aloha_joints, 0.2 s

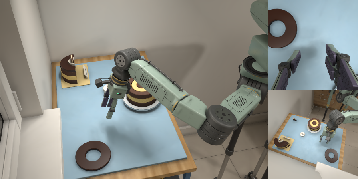R joints -44 103 76 99 -90 -90 125, 791 -72 132, 31 -3 -95, -4 -100 2, 52. Torso joints 618. Base. Camera 876 737 943, -17 -73 -66, -97 23 0
[-0.763, 1.789, 1.320, 1.731, -1.578, -1.577, 2.178, 0.43, 0.618, 0.000, 0.000, 0.000]

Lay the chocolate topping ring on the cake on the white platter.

[-0.717, 1.763, 1.376, 1.546, -1.575, -1.596, 2.286, 0.43, 0.619, 0.000, 0.000, 0.000]
